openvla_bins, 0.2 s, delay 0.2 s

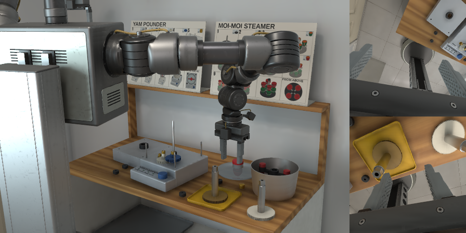R 193 140 1440, 3 96 27, 73 17 -66, 55. L -412 -378 1802, 3 96 27, 92 8 -39, 110. Camera 703, -3 -96 -27

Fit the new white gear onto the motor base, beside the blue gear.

152 138 110 128 128 128 127 128 128 128 128 128 128 255
